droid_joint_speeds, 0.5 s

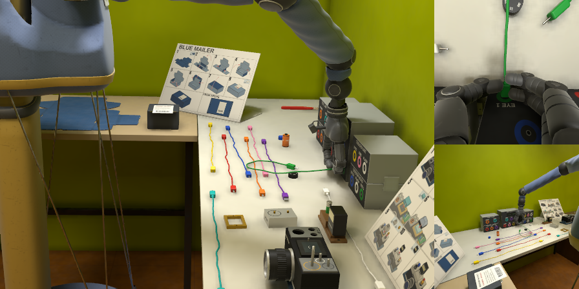R joints 93 42 -121 90 -56 0 58, 821 -325 27, 8 5 -100, 17 98 7, 5, tips 0 -17 160, 15 6 160, -15 14 160. Torso joints 802. Base. Camera 91 -1874 640, 21 93 -31, 98 -22 3

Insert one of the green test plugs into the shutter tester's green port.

[0.00, 0.02, 0.01, 0.03, 0.00, -0.02, 0.02, 1.00, 0.000, 0.000, 0.000, 0.000, 0.000, 0.000, 0.000, 0.000, 0.000, 0.000, -0.001, 0.000, -0.002]
